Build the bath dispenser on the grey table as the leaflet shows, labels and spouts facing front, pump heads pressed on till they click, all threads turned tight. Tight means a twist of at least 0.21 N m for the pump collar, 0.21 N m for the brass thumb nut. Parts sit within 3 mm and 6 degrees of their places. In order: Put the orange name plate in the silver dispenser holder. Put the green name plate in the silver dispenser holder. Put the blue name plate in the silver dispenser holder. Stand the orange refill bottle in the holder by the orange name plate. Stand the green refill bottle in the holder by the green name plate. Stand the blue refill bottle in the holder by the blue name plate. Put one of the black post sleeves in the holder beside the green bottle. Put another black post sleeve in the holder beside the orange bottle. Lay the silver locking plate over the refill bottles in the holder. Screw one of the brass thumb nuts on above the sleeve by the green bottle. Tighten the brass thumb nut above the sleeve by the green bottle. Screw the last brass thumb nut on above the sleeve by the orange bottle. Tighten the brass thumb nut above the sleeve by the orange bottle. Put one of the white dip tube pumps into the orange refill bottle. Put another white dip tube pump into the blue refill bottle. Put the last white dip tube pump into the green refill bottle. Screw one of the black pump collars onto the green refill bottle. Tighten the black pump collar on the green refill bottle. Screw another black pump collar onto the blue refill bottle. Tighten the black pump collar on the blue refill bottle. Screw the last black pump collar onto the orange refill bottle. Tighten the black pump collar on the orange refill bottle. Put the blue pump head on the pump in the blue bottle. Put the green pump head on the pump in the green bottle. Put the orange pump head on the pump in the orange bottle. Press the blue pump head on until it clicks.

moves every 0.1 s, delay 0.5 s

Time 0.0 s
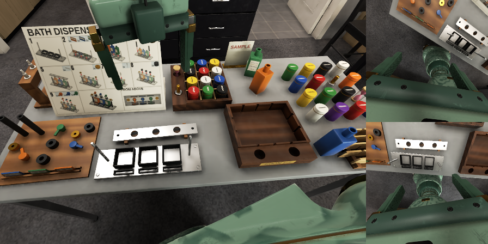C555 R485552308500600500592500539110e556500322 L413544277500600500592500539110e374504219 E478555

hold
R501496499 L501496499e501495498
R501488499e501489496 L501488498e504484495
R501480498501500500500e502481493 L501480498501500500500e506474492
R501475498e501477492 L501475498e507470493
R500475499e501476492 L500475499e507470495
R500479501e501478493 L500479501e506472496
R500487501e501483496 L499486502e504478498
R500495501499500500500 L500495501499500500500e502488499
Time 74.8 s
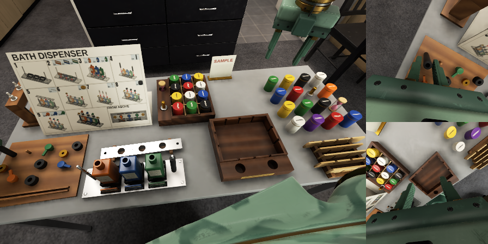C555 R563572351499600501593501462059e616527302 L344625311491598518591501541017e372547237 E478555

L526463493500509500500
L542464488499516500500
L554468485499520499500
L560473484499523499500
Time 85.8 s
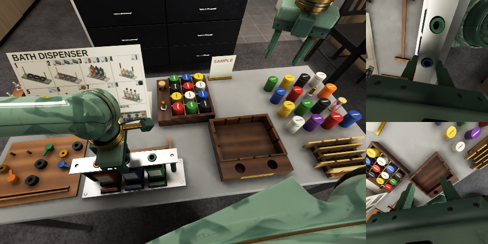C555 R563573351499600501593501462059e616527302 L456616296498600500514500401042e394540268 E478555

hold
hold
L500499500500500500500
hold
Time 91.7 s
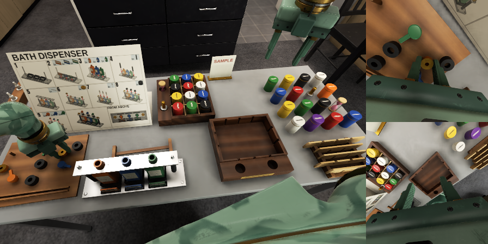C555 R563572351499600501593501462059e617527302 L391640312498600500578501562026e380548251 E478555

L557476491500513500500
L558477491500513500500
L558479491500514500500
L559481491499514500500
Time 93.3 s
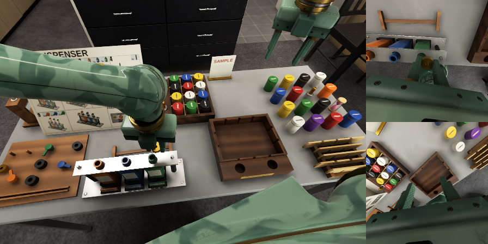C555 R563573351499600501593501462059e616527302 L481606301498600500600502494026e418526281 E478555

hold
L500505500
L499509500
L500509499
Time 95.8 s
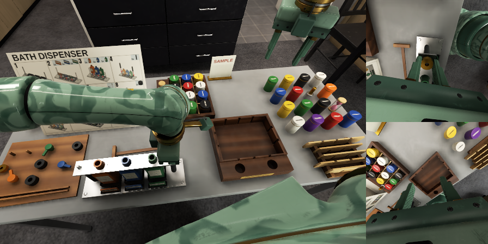C555 R563573351499600501593501462059e616527302 L489616300499600501490501400025e422545282 E478555

L500499501501557500500
L500499501501556500500
L500499501501556500500e501516496
L500499501501556500500
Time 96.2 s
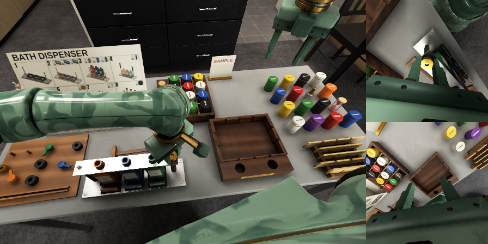C555 R563572351499600501593501462059e616527302 L489616300498600500421499439025e421551281 E478555

L500499501501556500500
L500499501501556500500
L500499501501556500500
L500499501501553500500e502515494
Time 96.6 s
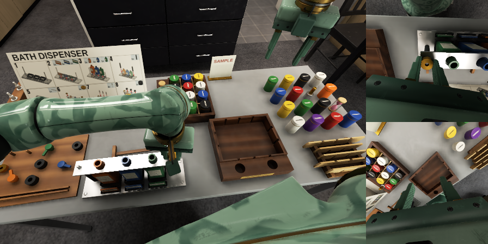C555 R563572351499600501593501462059e616527302 L489616300498600500401498516025e421557280 E478555

L500499501501534500500
hold
hold
hold
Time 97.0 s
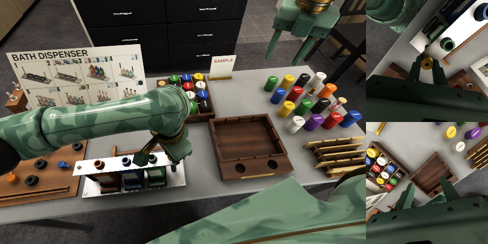C555 R563572351499600501593501462059e616527302 L489616300498600500444499583025e421562278 E478555

L500499501501500500510
hold
hold
hold
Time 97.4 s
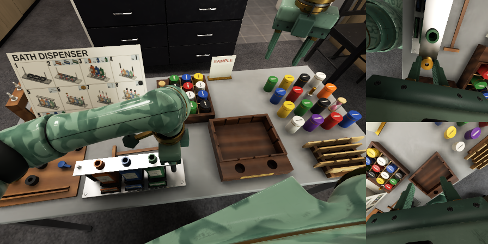C555 R563573351499600501593501462059e616527302 L489617300498600500492500600025e422567277 E478555

L501499499500488500500
L501500499500467500500
L500500499500452499500
L500499499500447499500
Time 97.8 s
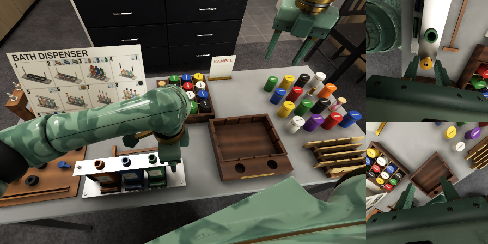C555 R563573351499600501593501462059e616527302 L489617300498600501492499600035e422567276 E478555

L500499499500446500500
L500500500500446500500e500489504
L500500500500446500500
L500500499500446499500
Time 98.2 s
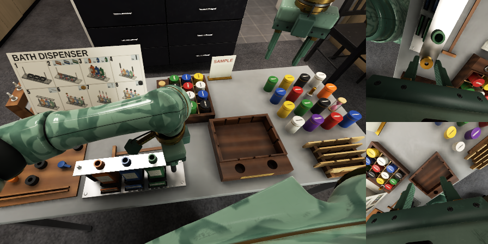C555 R563573351499600501593501462059e616527302 L489617300498600501462498593035e422565277 E478555

L500499499500446500500
L500499499500447500500
L500499500500447500500
L500500500500446499500e500490502
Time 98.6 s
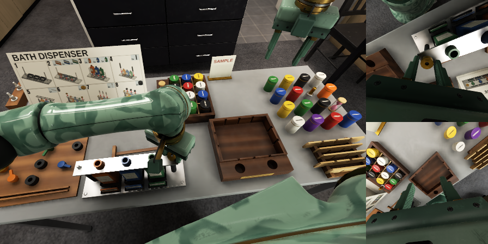C555 R563573351499600501593501462059e616527302 L489617300498600501408498539035e421559279 E478555

L500500500500446499500
L499500499500446500500
L500499499499446500500
L500499499499446500500
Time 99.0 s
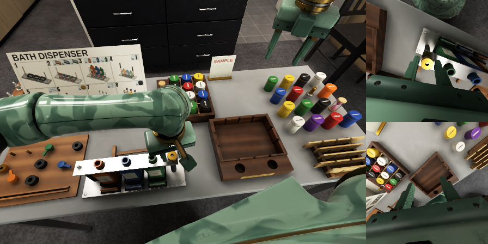C555 R563572351499600501593501462059e616527302 L489616300498600501407499463035e421553281 E478555

L500499499500447500500
L500499500500446500500
L500500499500446500500
L500500499500446500500e503489501
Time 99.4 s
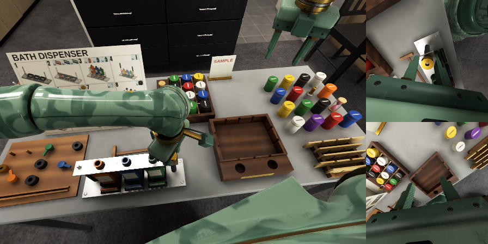C555 R563573351499600501593501462059e616527302 L489617300498600501461500408035e421548282 E478555

L500500499500447500500
L500500500500446500500
L500499500500446499500
L500499499500446499500
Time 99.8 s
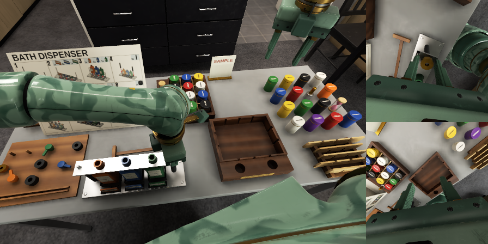C555 R563573351499600501593501462059e616527302 L489616300498600501538501408035e423542283 E478555

L500499499500458500500
L500500500500479500500
L500500500
hold
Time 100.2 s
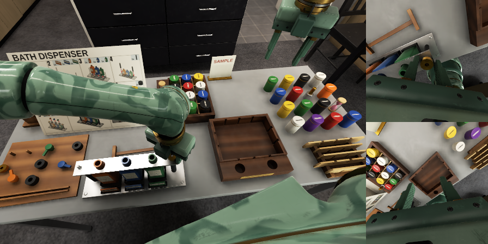C555 R563573351499600501593501462059e616527302 L489617300498600501592502461035e425536283 E478555

hold
L500499499500500500481
hold
hold
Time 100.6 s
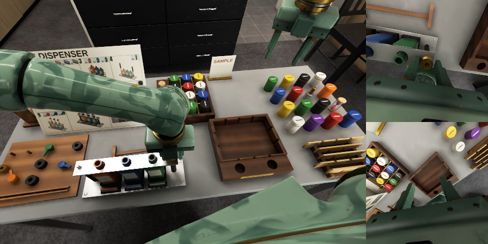C555 R563573351499600501593501462059e616527302 L489617300499600501600501509035e426531284 E478555

hold
L500499500500512500500
L500499500500533500500
L500499500500548500500
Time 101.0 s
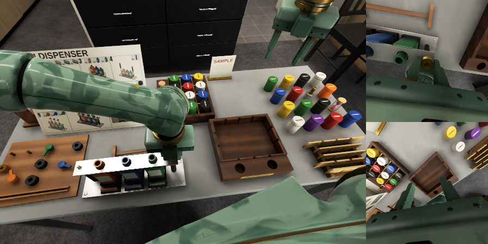C555 R563573351499600501593501462059e616527302 L489617300499600501600501509026e426531284 E478555

L500499500500553500500
L500499500500553500500
L500499500500553500500
L500499500500554500500
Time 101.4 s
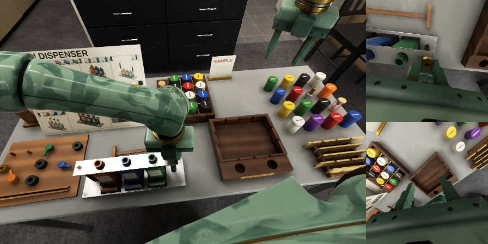C555 R563573351499600501593501462059e616527302 L489617300499600501600501496025e426532284 E478555

L500499500500554500500
L500499500500554500500e496517498
L500499500500554500500
L500499500500554500500
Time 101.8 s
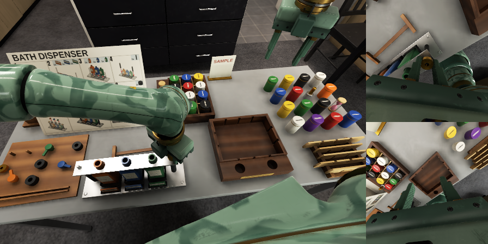C555 R563573351499600501593501462059e616527302 L489617300499600501569501428025e424538283 E478555

L500499500500553500500
L500499500500553500500
L500499500501554500500
L500498500501554500500
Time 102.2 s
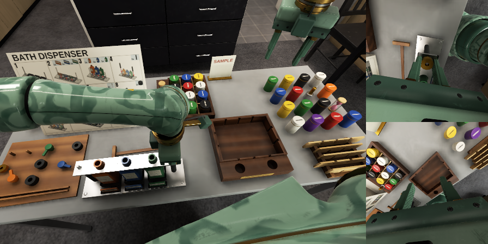C555 R563573351499600501593501462059e616527302 L489617300498600500498500400025e422544282 E478555

L500498500500554500500e500515496
L500498500500554500500
L500498500501553500500
L500498500501553500500
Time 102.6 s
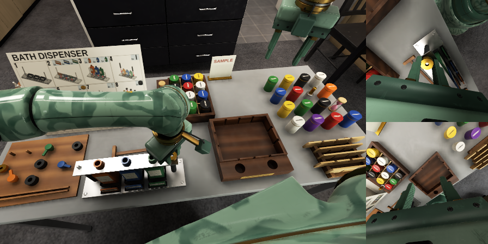C555 R563572351499600501593501462059e616527302 L489617300498600500428499430025e421550281 E478555

L500498500500554500500
L500498500500554500500
L500498500501554500500e501515496
L500498500501554500500
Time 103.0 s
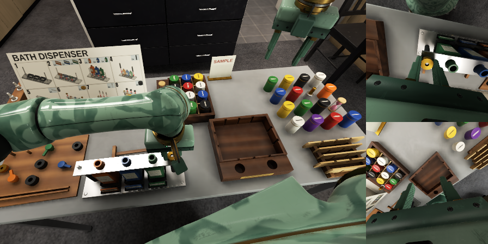C555 R563573351499600501593501462059e616527302 L489617300498600500400498501025e421556280 E478555

L500498501501554500500
L500498501501542500500
L500498501501521500500
hold
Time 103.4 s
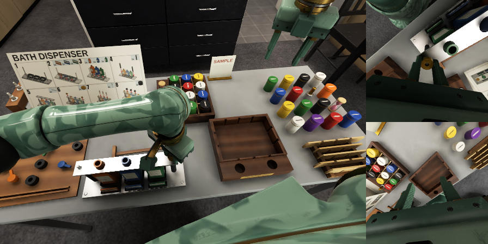C555 R563573351499600501593501462059e616527302 L489617300498600500430498571025e421561278 E478555

hold
L500500500500500500500
hold
hold
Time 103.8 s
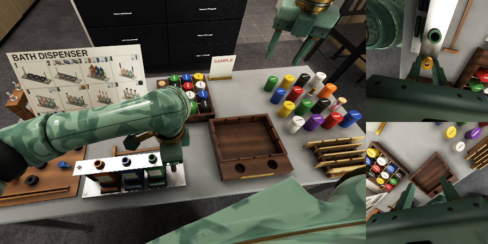C555 R563572351499600501593501462059e616527302 L489617300498600501489499599025e422566277 E478555

hold
L500500500500499500510
hold
hold
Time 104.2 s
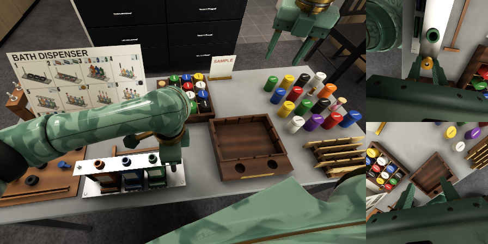C555 R563572351499600501593501462059e616527302 L489617300498600500491500600025e422566277 E478555

hold
L500499498500499500500
L500499499501482500500
L500499500501461500500
L500498500500449500500
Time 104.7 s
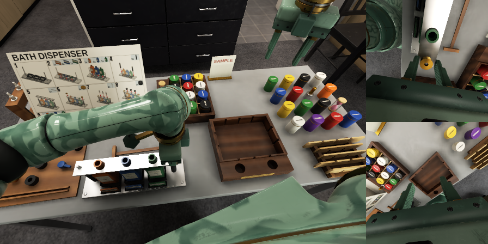C555 R563573351499600501593501462059e616527302 L489617300498600500490499600035e422566277 E478555

L500499500500447499500
L500499500500446499500
L500500499500446500500e499489503
L500499499500446500500
L500499499500446500500
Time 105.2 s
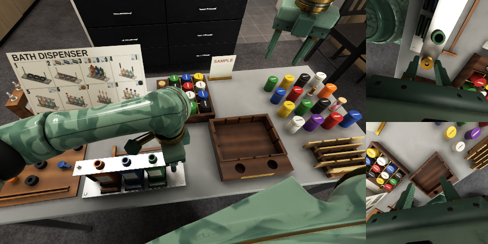C555 R563572351499600501593501462059e616527302 L489617300498600501464498593035e421564277 E478555

L500499500500446499500
L500500500500447499500
L500500500499447500500
L500499499499446500500
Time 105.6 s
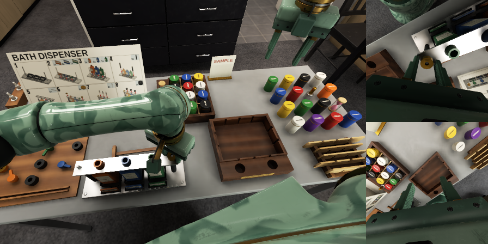C555 R563572351499600501593501462059e616527302 L489617300498600501409498541035e421558279 E478555

L500499499500446500500e501489502
L500499499500446500500
L500500499500446500500
L500500500500446500500
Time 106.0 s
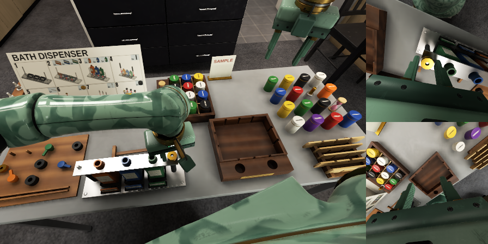C555 R563573351499600501593501462059e616527302 L489617300499600501406499465035e421553281 E478555

L500500499500447500500
L500499499500447500500
L500499500500446499500
L500500500500446499500
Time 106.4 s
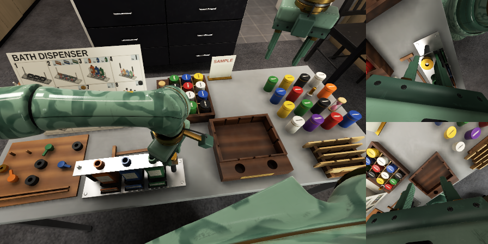C555 R563573351499600501593501462059e616527302 L489617300498600501459500409035e422548282 E478555

L500500499500446500500
L500499499500446500500
L500499499500446500500
L499500499500448499500e503488500
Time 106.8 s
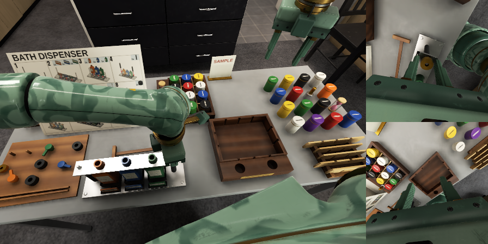C555 R563573351499600501593501462059e616527302 L489617300498600501535502406035e423541283 E478555

L500500500500464499500
L500499500500485500500
hold
hold
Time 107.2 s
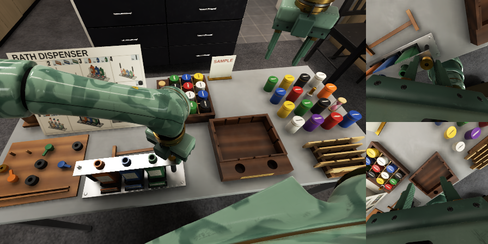C555 R563573351499600501593501462059e616527302 L489617300498600501591502459035e425534283 E478555

L500500499500500500480
hold
hold
hold
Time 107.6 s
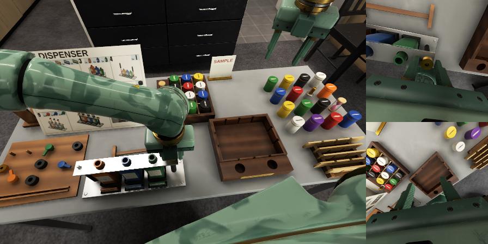C555 R563573351499600501593501462059e616527302 L489617300498600501599501510035e427531284 E478555

L500500500500502500500
L500500500500518500500
L500500500500538500500
L500500500500551500500
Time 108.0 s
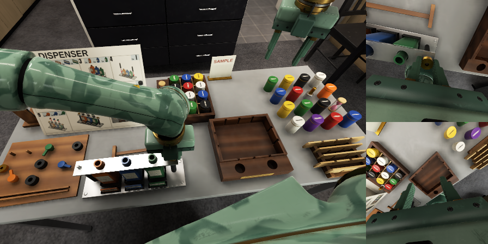C555 R563573351499600501593501462059e616527302 L489617300498600501599502510025e427531284 E478555

L500500500500554500500
L500499500500554500500
L500499500500554500500
L500499500500554500500e495517498
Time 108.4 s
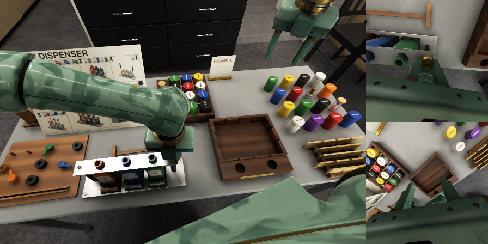C555 R563573351499600501593501462059e616527302 L489617300498600501600502493025e426532284 E478555

L501499500500554500500
L501499500500553500500
L501499500500553501500
L500499500500554501500
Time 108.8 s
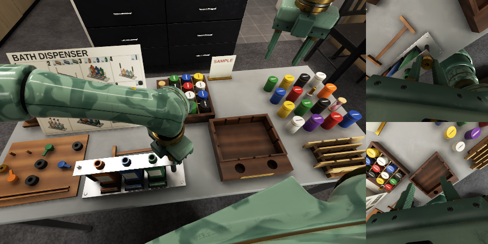C555 R563573351499600501593501462059e616527302 L489617300499600501566502425025e424538283 E478555

L500499500500554500500
L500499500500554500500e498516497
L500499500500554500500
L500499500500554500500
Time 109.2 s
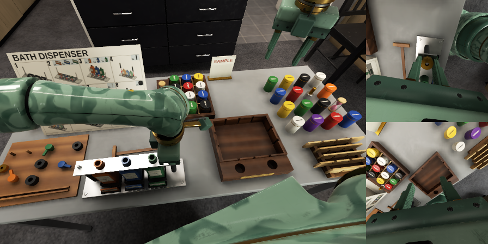C555 R563573351499600501593501462059e617527302 L489617300499600501494501400025e422544282 E478555

L500499500500554500500
L500499500500554500500
L500499500501554500500
L500499500501554500500e500515496
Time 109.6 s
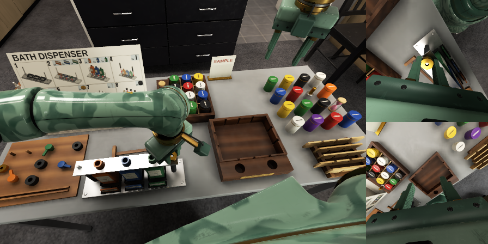C555 R563573351499600501593501462059e616527302 L489617300498600500425499434025e421550281 E478555

L500498500500554500500
L500498500500554500500
L500498500501554500500
L500498500501554500500
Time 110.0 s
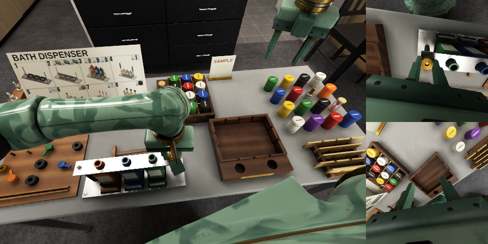C555 R563573351499600501593501462059e616527302 L489617300498600500400498507025e421556280 E478555

L500498501501552500500e502514496
L500498501501536500500
L500498501501515500500
hold
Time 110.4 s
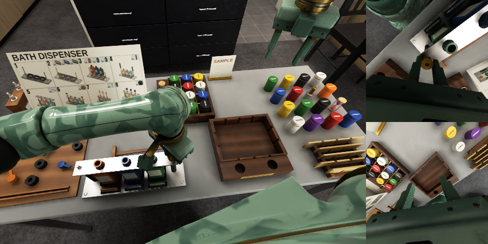C555 R563573351499600501593501462059e616527302 L489617300498600500435499576025e421561278 E478555

L500498501501500500500
L500500500500500500500
hold
hold
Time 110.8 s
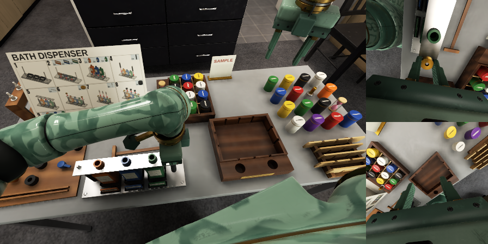C555 R563572351499600501593501462059e616527302 L489617300498600500490499599025e422566277 E478555

hold
L500500500500499500510
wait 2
L500499499500486500500
L500498499501465500500
L500498500501451500500
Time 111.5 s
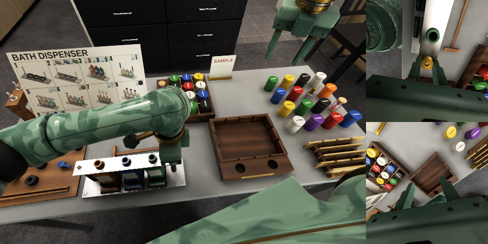C555 R563572351499600501593501462059e616527302 L489617300498600500491500600025e422566277 E478555

L500499500500447500500
L500500499500446499500
L500500499500446499500e499490503
L500499499500446500500
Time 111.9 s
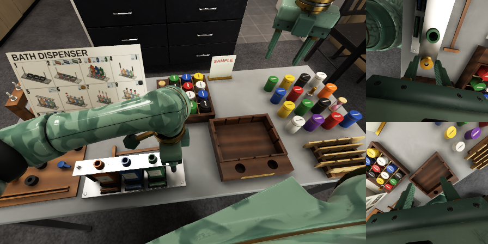C555 R563572351499600501593501462059e616527302 L489617300498600500483499599035e422566277 E478555

L500499500499446500500
L500499500500446500500
L500500499500447500500
L500500499500447500500
